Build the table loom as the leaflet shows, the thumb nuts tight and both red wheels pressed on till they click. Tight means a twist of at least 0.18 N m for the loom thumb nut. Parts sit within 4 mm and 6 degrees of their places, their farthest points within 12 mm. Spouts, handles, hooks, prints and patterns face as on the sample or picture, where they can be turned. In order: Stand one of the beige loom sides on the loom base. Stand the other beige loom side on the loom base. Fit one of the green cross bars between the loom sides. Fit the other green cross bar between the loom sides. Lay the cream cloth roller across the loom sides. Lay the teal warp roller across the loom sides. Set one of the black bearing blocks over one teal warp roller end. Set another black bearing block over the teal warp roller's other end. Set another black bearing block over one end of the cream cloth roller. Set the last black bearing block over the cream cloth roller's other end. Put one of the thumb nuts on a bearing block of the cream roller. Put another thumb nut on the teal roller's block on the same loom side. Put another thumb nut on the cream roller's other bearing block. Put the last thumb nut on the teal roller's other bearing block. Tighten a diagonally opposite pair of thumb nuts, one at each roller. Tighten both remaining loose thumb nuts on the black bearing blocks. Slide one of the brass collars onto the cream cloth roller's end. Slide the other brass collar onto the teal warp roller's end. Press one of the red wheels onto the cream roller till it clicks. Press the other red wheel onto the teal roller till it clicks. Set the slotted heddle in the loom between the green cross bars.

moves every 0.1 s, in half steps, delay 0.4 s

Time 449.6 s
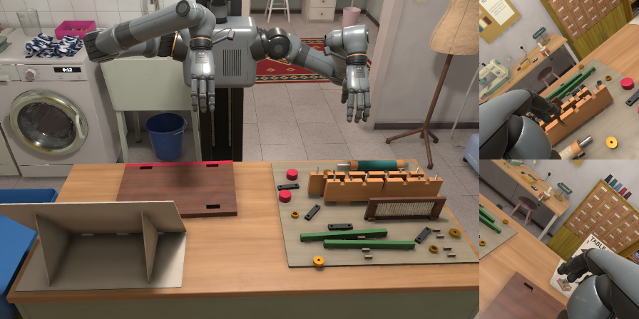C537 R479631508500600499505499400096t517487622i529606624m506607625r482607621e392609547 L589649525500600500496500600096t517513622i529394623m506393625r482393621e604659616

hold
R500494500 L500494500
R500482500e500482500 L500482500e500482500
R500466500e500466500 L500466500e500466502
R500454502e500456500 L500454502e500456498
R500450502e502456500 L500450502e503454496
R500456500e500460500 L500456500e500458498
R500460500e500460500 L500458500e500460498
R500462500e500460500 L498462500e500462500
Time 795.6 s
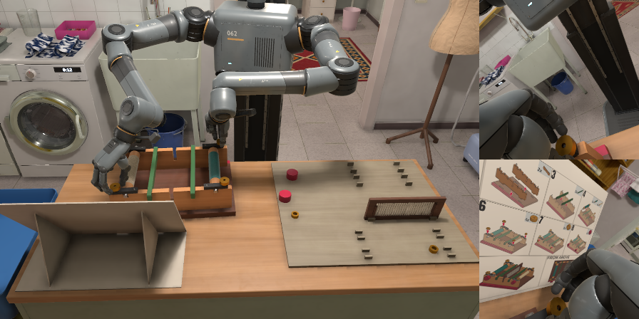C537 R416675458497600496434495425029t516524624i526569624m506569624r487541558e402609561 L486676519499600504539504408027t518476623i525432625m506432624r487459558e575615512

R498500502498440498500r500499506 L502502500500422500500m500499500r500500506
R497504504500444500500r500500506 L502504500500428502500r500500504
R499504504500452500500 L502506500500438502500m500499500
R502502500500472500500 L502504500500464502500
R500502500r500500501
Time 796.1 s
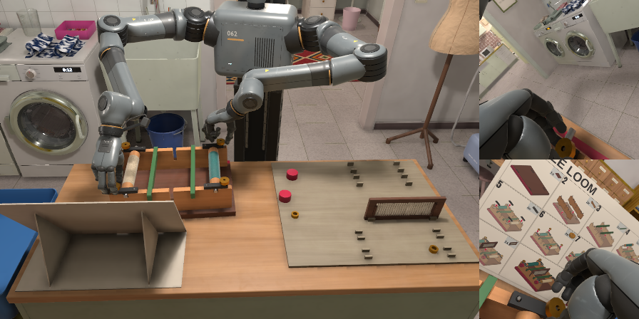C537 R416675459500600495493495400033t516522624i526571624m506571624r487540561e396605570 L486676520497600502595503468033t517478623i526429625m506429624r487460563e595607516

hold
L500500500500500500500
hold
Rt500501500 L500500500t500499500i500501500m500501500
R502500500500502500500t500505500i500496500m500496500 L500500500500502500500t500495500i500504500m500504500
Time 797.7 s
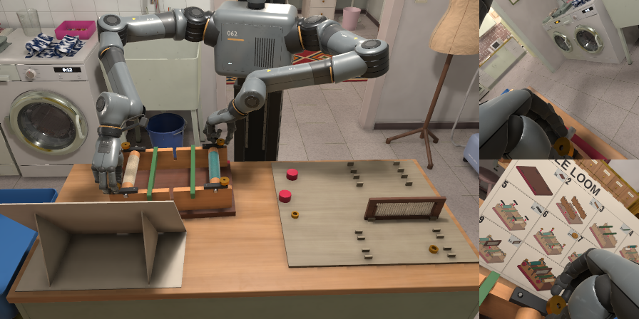C537 R416675459500600495486495401024t516526624i525566624m506567624r487540566e396605570 L486677520497600502593504463025t517475624i525434625m506433624r487460566e595605516

R498500498500568502500r500500497 L498500498500592498500r500500497
R500500498502542500500r500500497 L498500498500556498500r500500497
R500500498502516500500
R500500500r500501498 L500500500498504500500
Lr500499498
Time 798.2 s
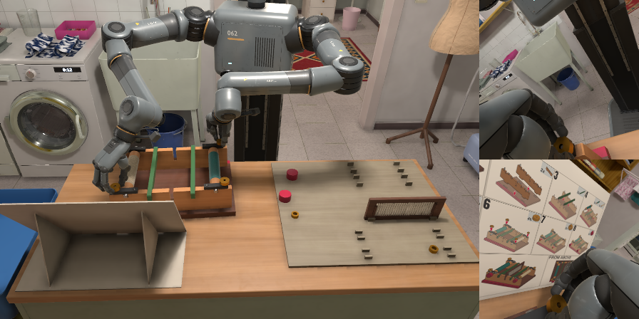C537 R416675458497600496426495433021t516529623i525566624m506566624r487540562e402608561 L487677519498600505529505404021t518472624i525436624m506435624r487460561e575615512

hold
Rt501508498i500496499m500496499r500501499 Lt499491498i500504499m500504499r500499499
R500500500500498500500t500503500i500499500m500499500r500500499 L498502500498498498500t500497500i500501500m500501500r500500501
R498500500500496500500t500499500i500501500m500501500r500499500 L496502499498496500500t500501500i500499500m500499500r500501501
R498498500500490500500t500499500i500501500m500501500r500499501 L496498499500490500500t500501500i500499500m500499500r500501501e506492499
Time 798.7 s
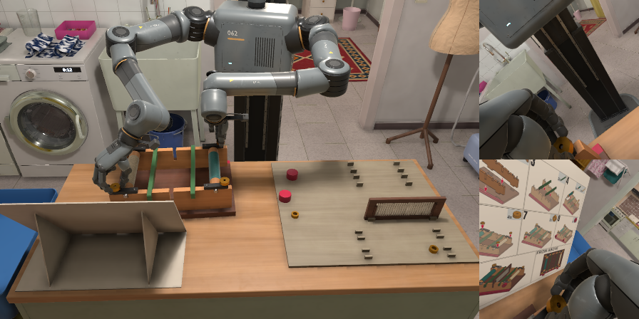C537 R416675458496600497415495448021t516528623i525565624m506566624r487541558e405610557 L487677519500600505504505400020t518472624i525436625m506435624r487459558e568616511

R500496500500480500500t500498500i500502500m500502500 L496496499500478500500t500502500i500498500m500498500
R500496500500458498500t500498500i500503500m500503500 L498498500500448500500t500502500i500498500m500497500
R500498502500436498500t500496500i500504500m500504500e467482542 L500498502500418500500t499505500i501494500m500495500r500500502e582488508
R499498504500426500500m500503500 L503498505500404500500r500500505
R499498504498426500500m500501500 L503498507500404502500t499503500r500501506
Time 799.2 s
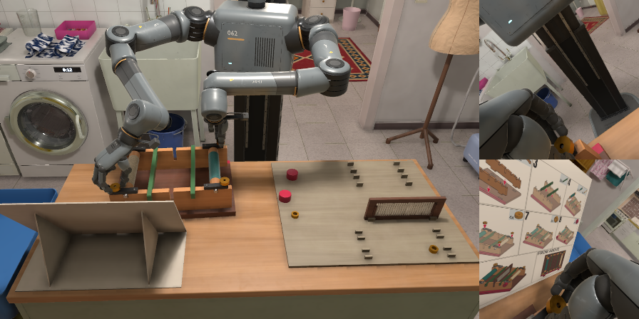C537 R416675458496600497417495445024t516527624i525567624m506567624r487541558e405610557 L487677519500600505508505400023t518474624i525434625m506434624r487459558e569616511

R499498504498430498500r500500501 L501498504500410502500i500499500r500500506
R500498502500434498500i500501500r500500504 L500498502500414500500e553458519
R498502502500440500500m500501500r500499506 L500502500500420500500
R498504502500444500500t501499500r500499506 L502506500500426502500r500500501
R497504504500448500500r500500504e503484496 L502506500500432502500
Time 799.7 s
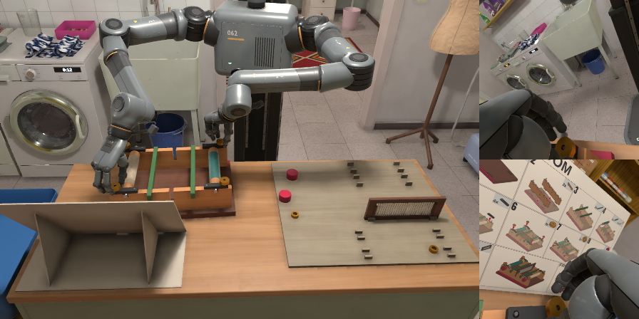C537 R416675458498600495459495409032t516523624i526570624m506571625r487541558e397606568 L487676520498600503572504430034t518478624i526428625m506429624r487460562e588612514

R502500502500466500500r500500503 L502504500500456502500
R500500500500486500500 L502502500500482502500
Rr500500501
hold
Rt500502500i500498500m500498500 Lt499497500i500503500m500502500
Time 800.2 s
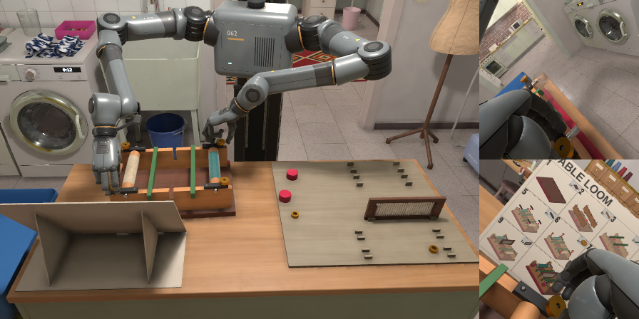C537 R416675459501600495515495401033t517522624i526571624m506572625r487540565e396603571 L486677520497600501600503496034t517479624i526428625m506428624r487460566e599607518

R502500500500502500500t500505500i500496500m500495500 L500500500500502500500t499494500i499506500m500505500
R502502500500506500500i500496500 L500500500500506500500
R502502498500512500500t500505500i500496500m500495500 L500498502500512500500t500494500i499506500m500505500
R500500498500520500500t500504500i500496500m500495500 L498496502500520500500t500499500i500502500m500502500
R500498498500532500500t500501500i500501500m500499500e498514502 L498498502500540500500t501495498i500502499
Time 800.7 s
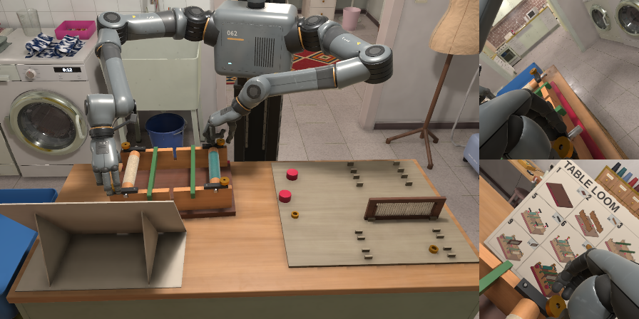C537 R416675459501600495521495402033t517522624i526571624m506572625r487540567e396603570 L486677520496600501600504504033t517478624i526428625m506429624r487460566e600609519

R500500498500546500500t501504499i500499500m500499499r500500499 L498500500500558498500t501491498i500503499m500502499r500500498e468474487
R500500498500554500500t501508498i500498499m500497498r500500497 L498498500500570500500t501486496i500505498m500504498r500500497e468516485
R500500498500562500500t501510497i500496499m500496498 L498496498500582500500t500487497e460552484
R501500496500570500500t501510497m500495498r500500497 L499498496500592500500t500486497i500505499m500504499r500500497
R500500498500574500500i500497499r500500497 L498498498502598500500r500500497
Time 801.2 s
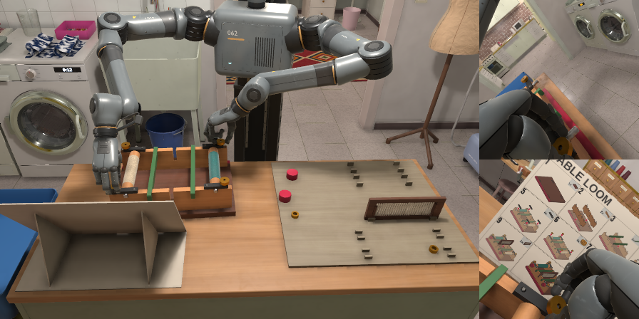C537 R416675459500600495505495400023t517526624i525566624m506566625r487540567e396604571 L487677520496600501599504486024t517475624i525435625m506434624r487460566e598604518

R498500498500574500500t501510498i500496499m500493498r500500497 L496498497502600500500e414524481
R498500498500572500500r500500497 L496500497500598500500t500488497m500505498r500500497
R498500498500566502500r500500497 L496500497500588500500
R500500500500540502500 L496500499500552498500
R500500500t501511497r500501498 L496500501500518498500r500499498
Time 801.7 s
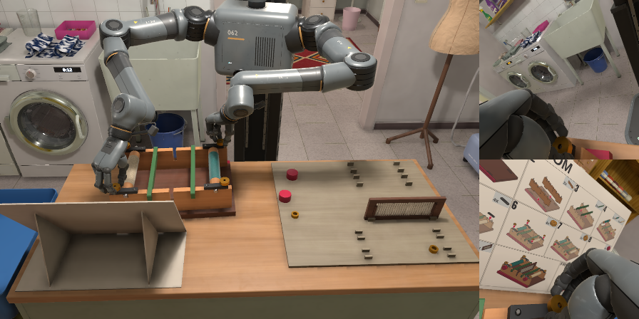C537 R416676458498600496446496416020t517529623i525565624m506566624r487540563e399608565 L487677519498600503560504420021t517472624i525436624m506435624r487460562e585613513

L498498502
Rt501507498i500498500m500495498r500501498
Rt500505499i500499500m500496499r500501499 Lt500492498i500504499m500504499
R500500498500498498500t500501500m500499500r500500501 L496500499500498500500t500498500i500501500m500501500
R500498498500496498500t500499500i500501500m500501500r500499501 L494500501500494502500t500501500i500499500m500499500r500500501
